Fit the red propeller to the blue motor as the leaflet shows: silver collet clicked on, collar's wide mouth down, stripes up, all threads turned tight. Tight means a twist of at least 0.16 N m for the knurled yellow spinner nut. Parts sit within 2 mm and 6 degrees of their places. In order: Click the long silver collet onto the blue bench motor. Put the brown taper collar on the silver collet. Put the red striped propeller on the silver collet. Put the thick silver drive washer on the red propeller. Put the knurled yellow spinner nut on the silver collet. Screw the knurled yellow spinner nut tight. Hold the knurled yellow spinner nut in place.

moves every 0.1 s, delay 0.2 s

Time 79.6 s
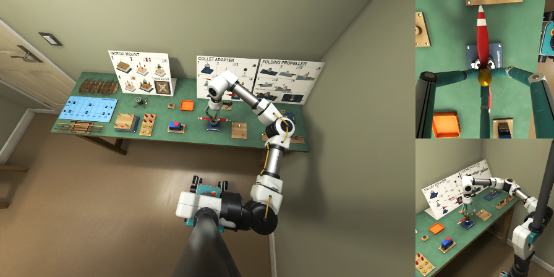C570 R507707362500600500430500428021t500484699i514509699m486509699e580648312

R499499499500574500500
R499499499500553500500
R499498499500528500500
R499498499
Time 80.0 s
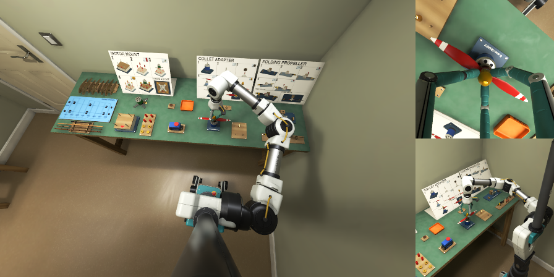C570 R507707361500600500400500509021t500484699i515509699m486509699e580648312

hold
hold
Rt500509497i485494495m513491495
R499498499500495500500t500503499i495498498m504497498
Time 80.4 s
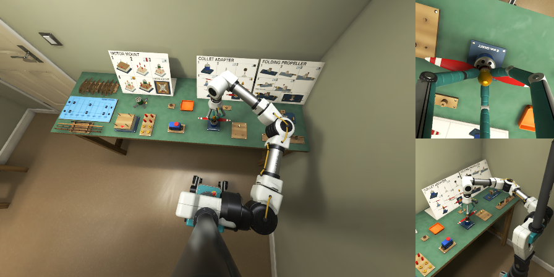C570 R507707361500600500406500533021t500484699i515509699m486509699e580649312

R499498499500474500500t500499500i501500500m499500500
R499499499500451500500t500499500i501501500m499501500
R499499499500433500500t500498500i502500500m499501500
R498499499500426500500t500498500i502501500m499502500
R498499499500424500500t500497500i502501500m498501500
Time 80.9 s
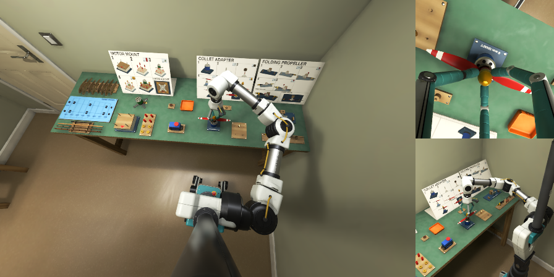C570 R507707362500600500400500510024t500482699i516510700m484509700e580649312

R498499499501424500500t500499500i502501500m498501500
R499499499501424500500t500499500
R499499499501424500500
R499499499500424499500t500499501
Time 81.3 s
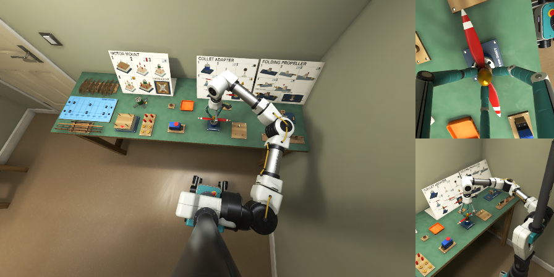C570 R507707362500600499428499431029t500479699i518511700m482511700e579649312

R499499499500424499500
R499499499500424500500t500499500
R499499499500428500500t500503500i497498500m503498500
R499499499500448500500t500505500i495497500m505497500
